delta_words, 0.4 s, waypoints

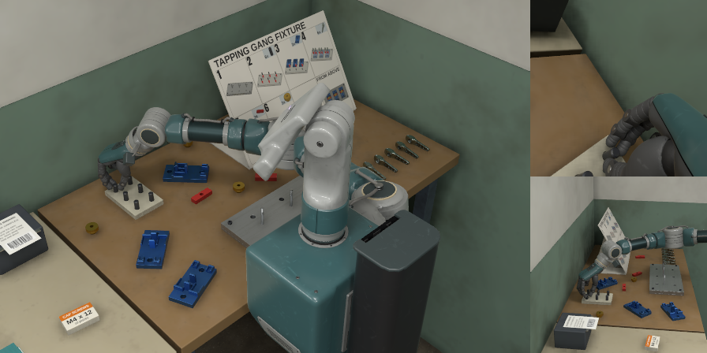R -374 1121 1377, -7 100 2, -95 -8 30, 10, tips 15 35 125, 23 60 125, 7 58 126, -10 40 66, -22 39 59. Base. Camera 1159, 0 62 78, 100 0 0

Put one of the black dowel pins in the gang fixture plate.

R right 0 close 10t500506498i500497499m500496498r500500497l501500497 B500500500
